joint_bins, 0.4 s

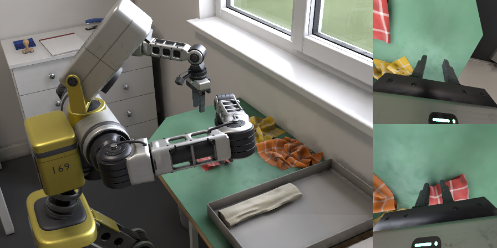R joints 94 17 -101 87 94 -80 -12, 457 -29 29, 0 0 -100, -99 14 0, 26. L joints 107 44 -110 88 103 -83 40, 499 243 92, 0 0 -100, 1 100 0, 40. Torso joints 296. Base. Camera -151 -1078 875, 35 79 -50, 90 -44 -5

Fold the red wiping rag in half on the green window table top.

138 148 132 154 133 121 176 70 128 127 128 128 128 128 129 92 128 128 128 128
